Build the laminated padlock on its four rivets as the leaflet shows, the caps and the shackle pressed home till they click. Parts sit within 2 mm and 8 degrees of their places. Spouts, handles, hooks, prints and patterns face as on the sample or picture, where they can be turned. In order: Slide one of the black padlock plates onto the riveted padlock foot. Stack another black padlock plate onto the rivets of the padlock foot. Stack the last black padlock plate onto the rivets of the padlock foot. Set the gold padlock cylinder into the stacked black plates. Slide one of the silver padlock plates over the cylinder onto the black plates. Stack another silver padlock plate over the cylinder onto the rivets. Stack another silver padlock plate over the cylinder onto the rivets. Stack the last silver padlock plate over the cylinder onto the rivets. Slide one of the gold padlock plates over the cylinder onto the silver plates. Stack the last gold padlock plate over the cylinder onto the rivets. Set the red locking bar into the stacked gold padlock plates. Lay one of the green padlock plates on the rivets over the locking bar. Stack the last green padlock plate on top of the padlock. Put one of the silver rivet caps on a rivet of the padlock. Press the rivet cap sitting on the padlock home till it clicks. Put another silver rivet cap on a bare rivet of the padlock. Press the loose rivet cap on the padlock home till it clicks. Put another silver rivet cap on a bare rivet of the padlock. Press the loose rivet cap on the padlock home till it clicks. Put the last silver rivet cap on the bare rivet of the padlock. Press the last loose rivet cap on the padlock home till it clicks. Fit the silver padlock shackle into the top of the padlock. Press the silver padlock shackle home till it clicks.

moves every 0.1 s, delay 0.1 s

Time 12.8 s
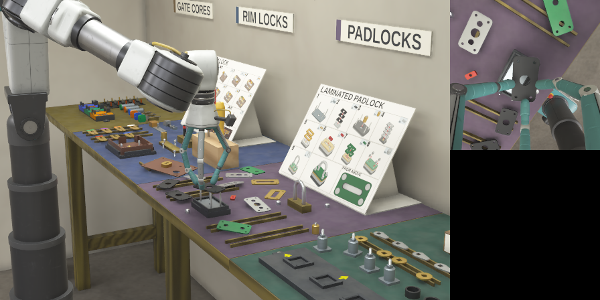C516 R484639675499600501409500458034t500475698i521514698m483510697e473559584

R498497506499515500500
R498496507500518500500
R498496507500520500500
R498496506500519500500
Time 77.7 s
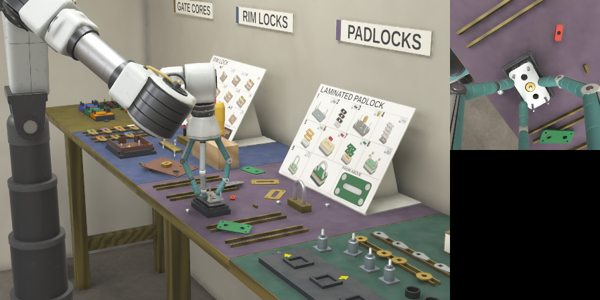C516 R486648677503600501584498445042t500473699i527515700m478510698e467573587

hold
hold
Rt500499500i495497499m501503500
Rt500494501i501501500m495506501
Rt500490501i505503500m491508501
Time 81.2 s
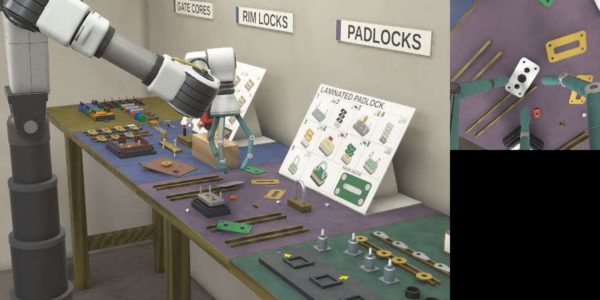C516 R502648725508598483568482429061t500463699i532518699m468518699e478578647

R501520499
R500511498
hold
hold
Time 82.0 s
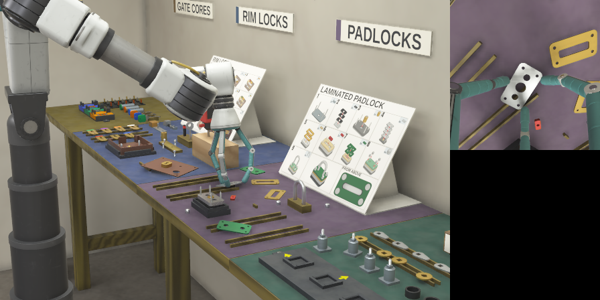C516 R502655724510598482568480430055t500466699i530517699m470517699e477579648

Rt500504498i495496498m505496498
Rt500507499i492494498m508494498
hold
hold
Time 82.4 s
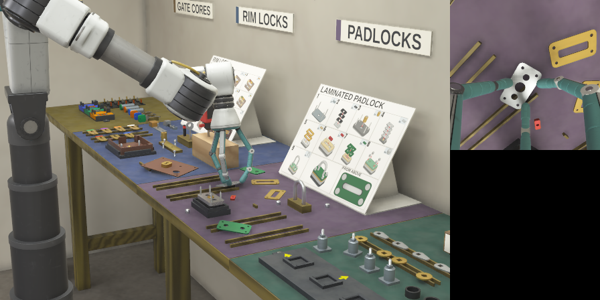C516 R502654724510598481568480430042t500471698i522515698m478515698e477579648

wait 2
R499502500
R499503500
R499501500
R499498500
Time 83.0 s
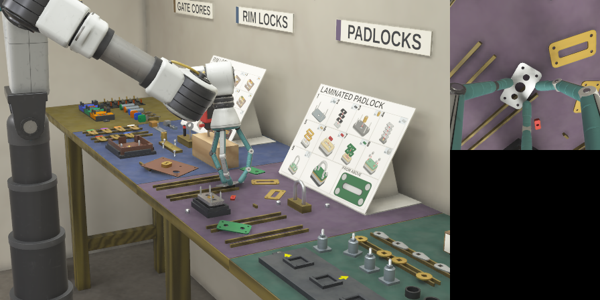C516 R502654724510598482568480430038t500471699i519515698m481515698e477579648

R499495500
R499491500
R498484498500499499500
R497478496501496500500
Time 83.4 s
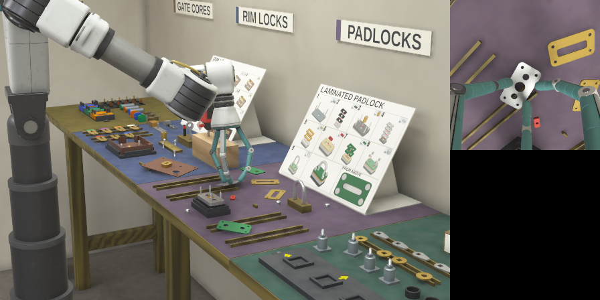C516 R502653724510598481568480430038t500471699i519514698m482514698e477579648

R496478488501490501500
R494482479502483502500
R493486469503475502500e508490453
R491487463504470503500e508487443
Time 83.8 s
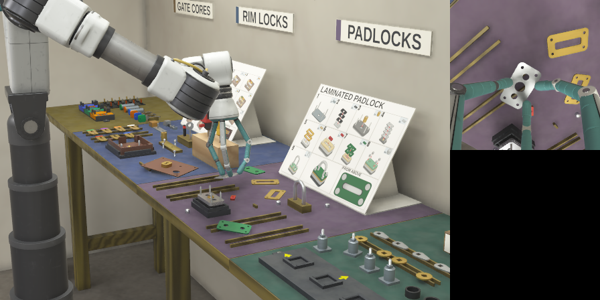C516 R501646720511598485577482439038t500471699i519514698m482514698e479577642

R491487456504464505500e506483436
R490486452504460506500e502480432
R490486449503458507500e498477431
R489485449503457507500e495475434
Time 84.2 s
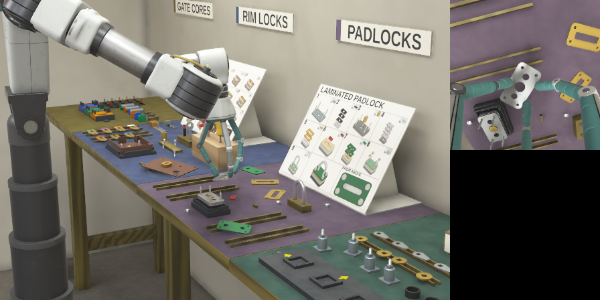C516 R499642705510599495597489477038t500471699i519514698m482514698e481572621

R489486453501460507500e494475442
R491487458501463507500e493476451
R492490465500469506500e493479462
R494493471499474505500
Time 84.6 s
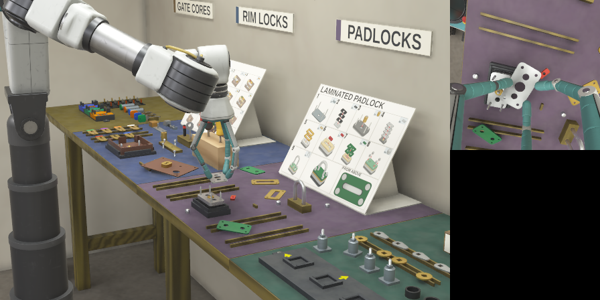C516 R495638687503600501596497528038t500471699i519514698m482514698e479561597

R495501479499481504500
R496508486499487503500
hold
R498505498
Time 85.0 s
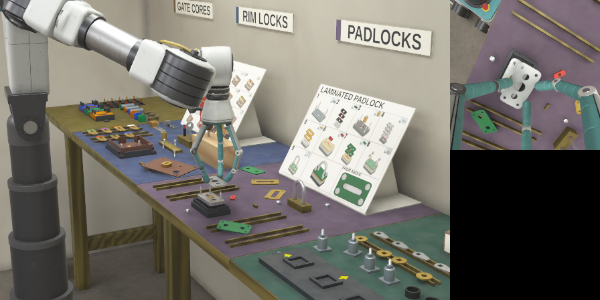C516 R493639681499600500589501545038t500471699i519514698m482514698e477559592

hold
hold
hold
R496499498
R493499495499500501500
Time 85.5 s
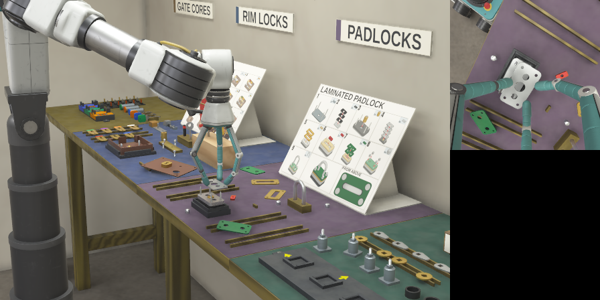C516 R493640681499600500589501545038t500471699i519514698m482514698e477560591

R492499494
R494500495499500502500
R496502498
R498504500
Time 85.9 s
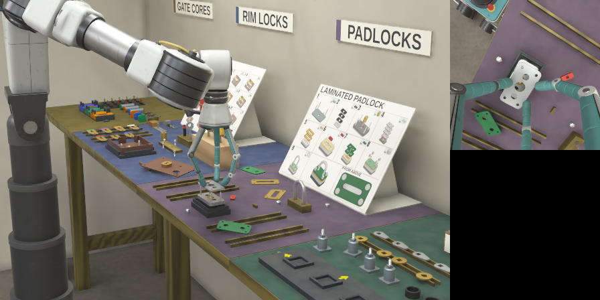C516 R491640679497600499589503545038t500471699i519514698m482514698e476560590

R498506501
R499507501
R499509501
R499510500
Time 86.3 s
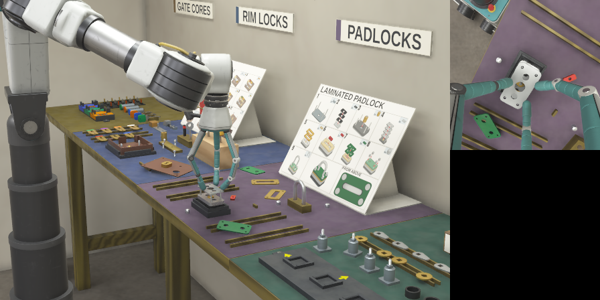C516 R491643679497600499589503545038t500471699i519514698m482514698e476561591

R498511500
R498510500
R499506501
hold
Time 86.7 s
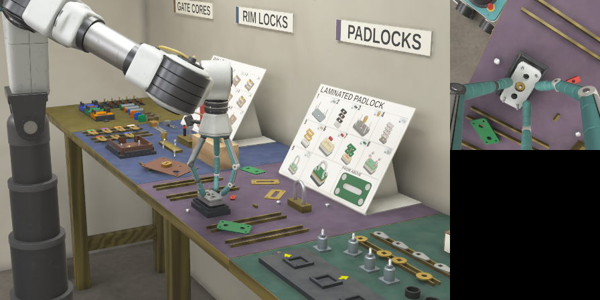C516 R491647679497600499589504545038t500471699i519514698m482514698e475562591

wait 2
R498499500
Rt500504499i502497500m498498500
Rt500497500i508501501m491501501
Rt500493500i513504501m487504501
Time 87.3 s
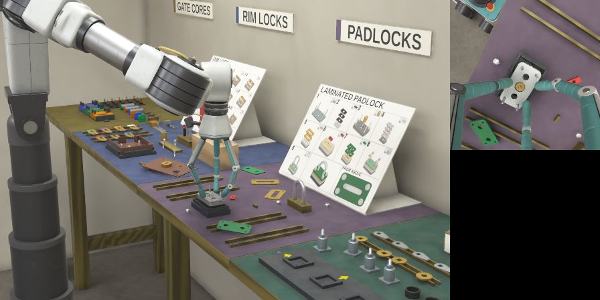C516 R491647679497600499589503545039t500471699i519514698m481514698e475563591

Rt500492500i512505501m489505501
Ri506503500
Rt500499500i502501500m498501500
hold
R500497501
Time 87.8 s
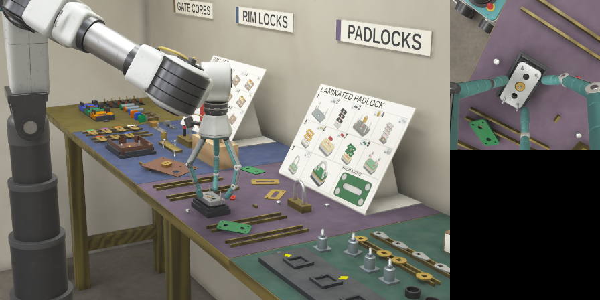C516 R491647679497600499589503545061t500463699i532519699m468519699e475563591

R502490502500501499500
R506482505500504499500
R518485513500511499500
R533493522500519499500
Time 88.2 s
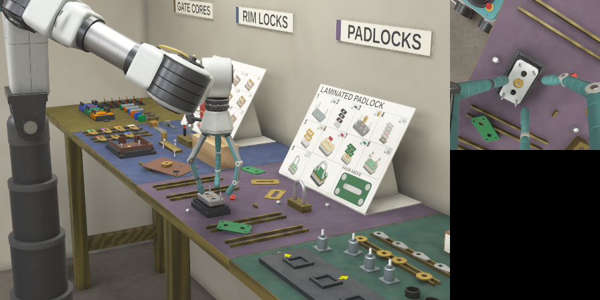C516 R492644680497600499590503543061t500463699i532519699m468519699e476562591

R546501530500526499500e514504533
R553504535500530499500e515505540
R555504537500531498500e514505544
R555504536500531498500e512507547
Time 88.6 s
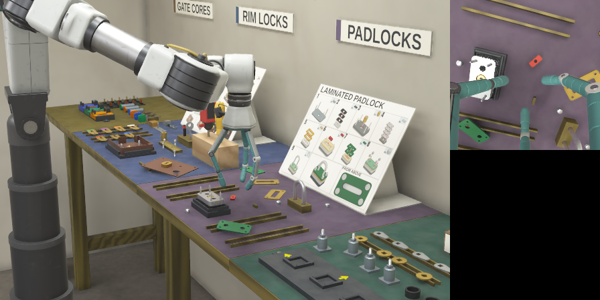C516 R511645691498600500600502509061t500463699i532519699m468519699e481563606

R552504534500529497500e511505547
R548504530500527497500
R539503526500523498500
R530501520500518498500
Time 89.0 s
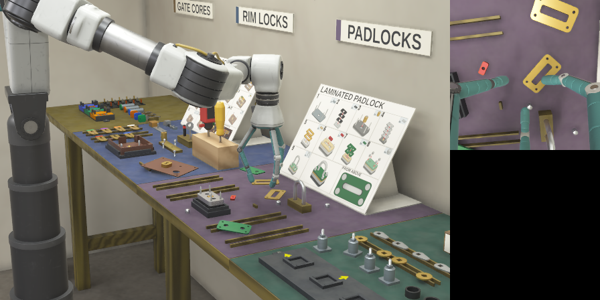C516 R529646702499600500597501476061t500463699i532519699m468519699e485565622

R518500513500511498500
hold
hold
hold
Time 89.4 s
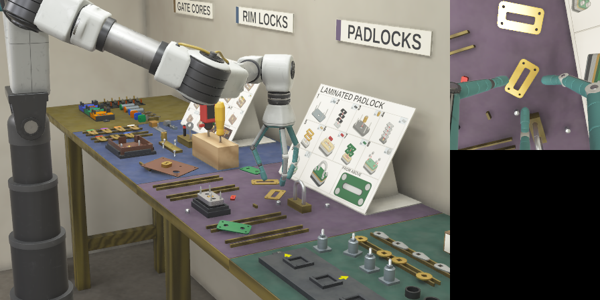C516 R534647705500600500594499467061t500463699i532519699m468519699e485565627

R498499500500500500500
hold
R499500500
R499505501
R499512501
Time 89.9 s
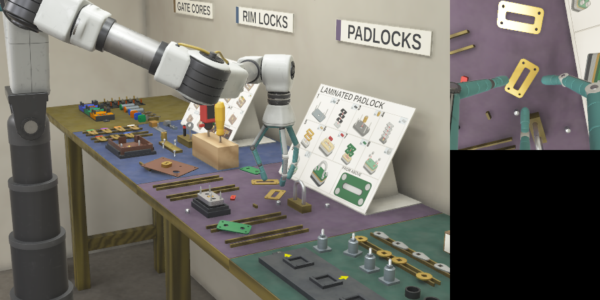C516 R534647705501600500594499467061t500463699i532519699m468519699e485565627

R499519502
R499522502
R498520502
R498515501
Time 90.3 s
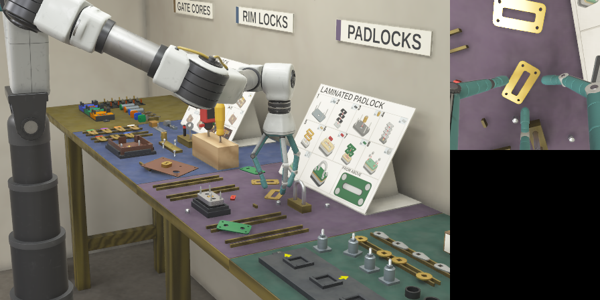C516 R534654706500600500594500467061t500463699i532519699m468519699e484567629

R499508500500500500500
hold
hold
Rt500503500i498499500m502499500
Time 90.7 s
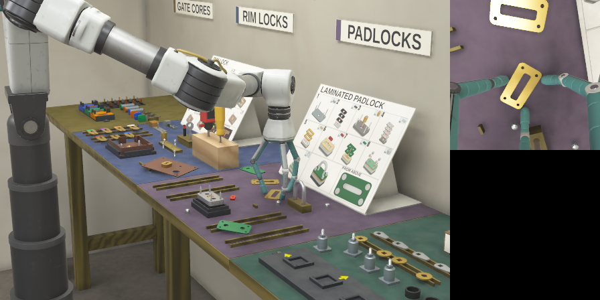C516 R534656706500600500594500467061t500463699i532518699m468518699e484569630

Rt500508500i493496500m507496500
Rt500512500i490494500m510494500
Rt500501500i499500500m501500500
Rt500502499i498498499m503498499
Rt500507499i492494498m509494498
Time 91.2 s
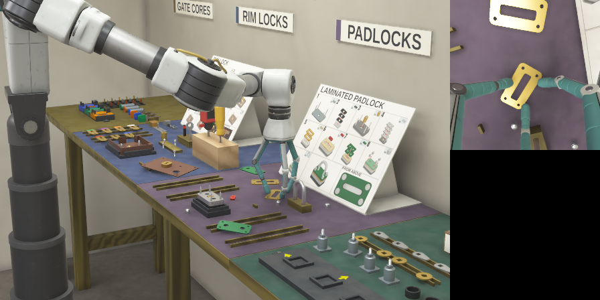C516 R534656706500600500594500467046t500471699i525516699m475516699e484569630

hold
hold
hold
hold
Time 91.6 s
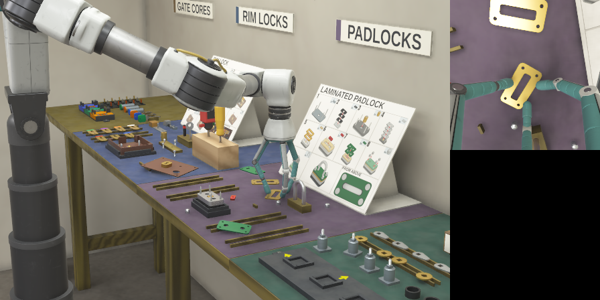C516 R534656706500600500594500467039t500472699i520515698m481515698e484569630

R498502500
hold
R498501500
R498498500
R498495500
R497491500
R497484500
R494480498500498500500e504490491
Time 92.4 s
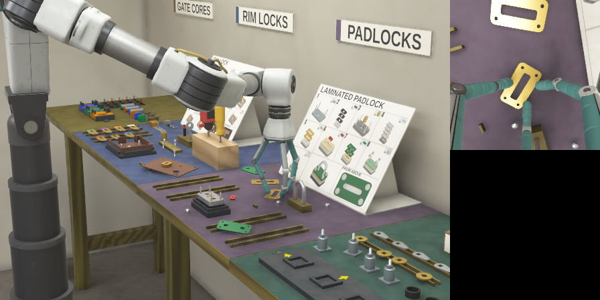C516 R533655706500600500594500467039t500471700i520515698m481515698e484569629

R486479492500492500500
R475481486500486500500
R463484479500480500500
R456485474500476500500
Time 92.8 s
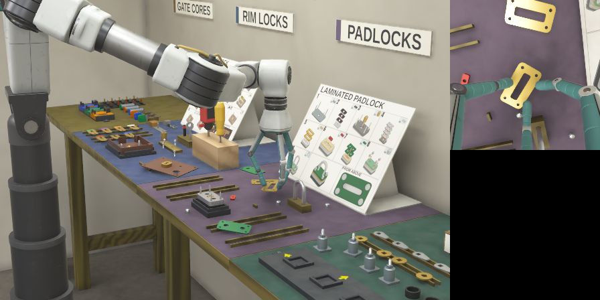C516 R530649703500600500597500474039t500471700i520515698m481515698e485566623

R452485472500473501500
R451484471500472501500e492490456
R450485471499472501500e491488458
R451486471499472501500e490487460
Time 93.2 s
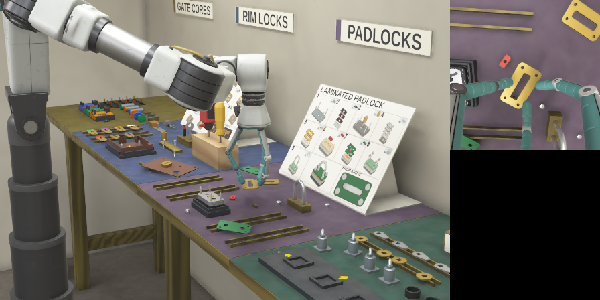C516 R515644694501600500600499504039t500471700i520515698m481515698e482564608

R455486474499474501500
R460488477500478501500
R469493483500483501500
R478498488500488500500
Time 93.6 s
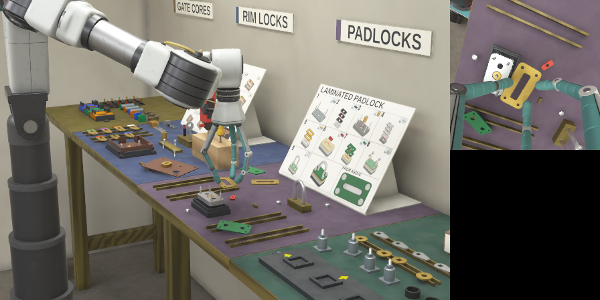C516 R497639683500600500593500537039t500471700i520515698m481515698e478560593

R487500494
R494500498499497500500
hold
hold
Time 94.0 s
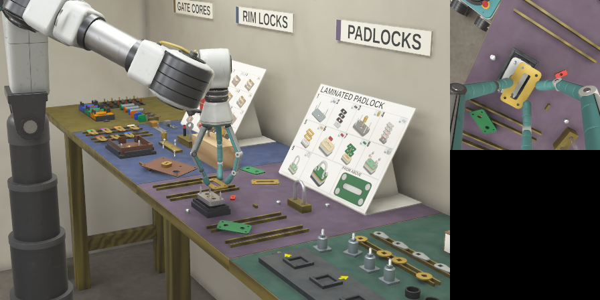C516 R493640681501600500589500545039t500471700i520515698m481515698e477560592

R496499498499500502500
R493499496
R492500495499501502500
R493501496499501502500
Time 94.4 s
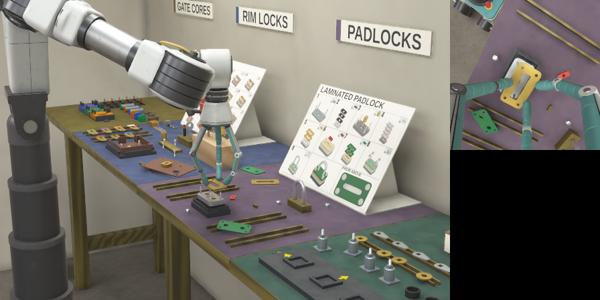C516 R492640680499600499589501545039t500471700i520515698m481515698e477560591

R495503498
R497504500
R498506501
R499506501
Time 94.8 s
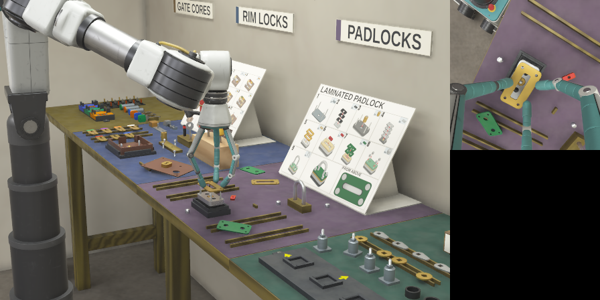C516 R491641679497600498590503544039t500471700i520515698m481515698e476560591

R499508501
R499509500
R498510500
R499509500
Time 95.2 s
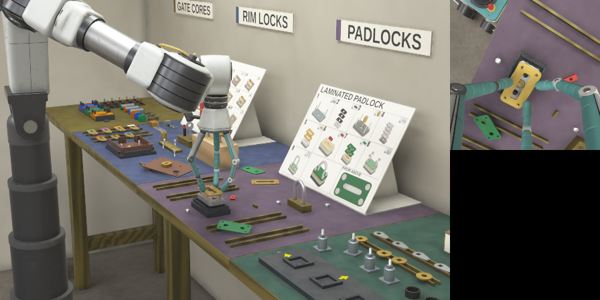C516 R491644679497600498590504544038t500471700i520514698m482515698e476562591

hold
hold
hold
R498499501
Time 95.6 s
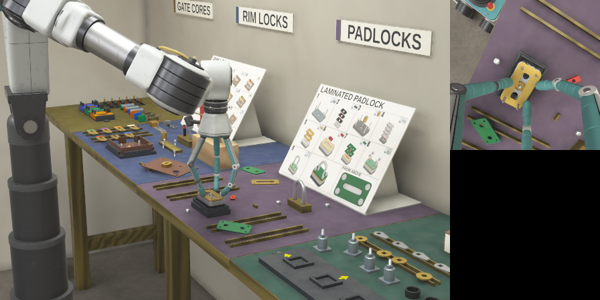C516 R491647679497600498590503544038t500471700i520514698m482515698e475563591

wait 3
Rt500506498i499496499m500496499
Rt500500499i504499500m495499500
Rt500494500i510503501m489503501
Rt500492500i512504501m487504501
hold
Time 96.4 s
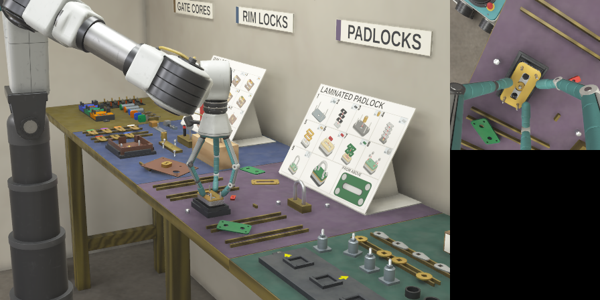C516 R491647679497600498590503544045t500469699i524515699m476515699e475563591

hold
hold
hold
R499494501
R500484501500499500500
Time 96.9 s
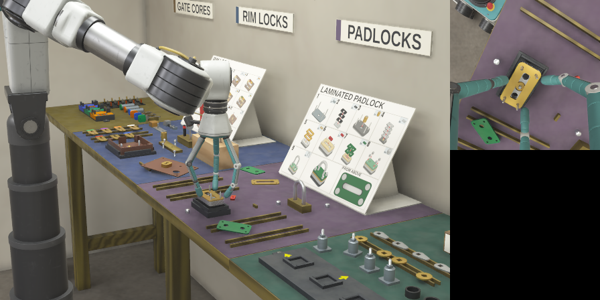C516 R491647679497600498590503544061t500463699i532518699m468518699e475563591

R504478509500495500500
R511481521500488499500
R519490536500481499500e518495532
R526498547500474499500
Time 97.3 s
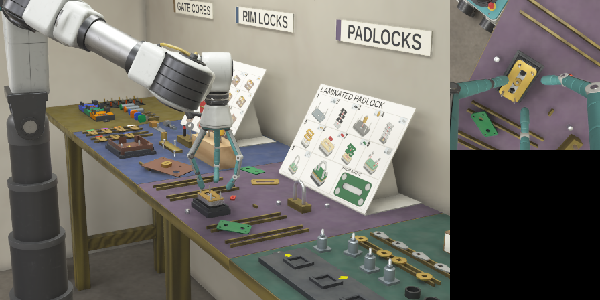C516 R492641681497600498587503549061t500463699i532518699m468518699e477561593

R530503553501471500500
R532505555501469500500
R532506556501469499500
R532506555501469499500
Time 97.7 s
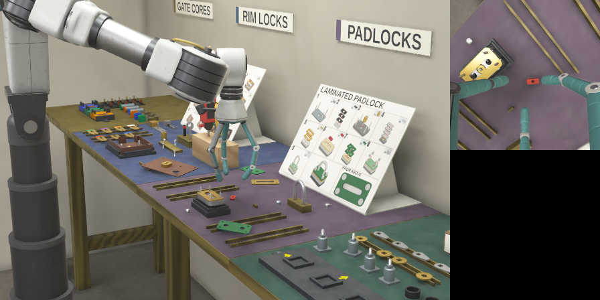C516 R503642698498600498567503574061t500463699i532518699m468518699e484560611

R532506555501469499500
R532506555502469499500
R530505553502470499500
R527505549501472499500e500492555
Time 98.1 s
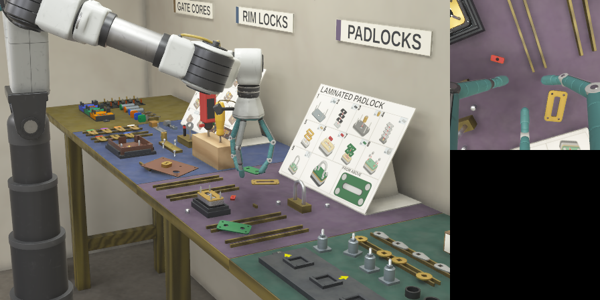C516 R514644717498600499535502594061t500463699i532518699m468518699e488560632

R524503542501476499500
R520503535501480498500
R514502524501486499500
R507501513501492499500
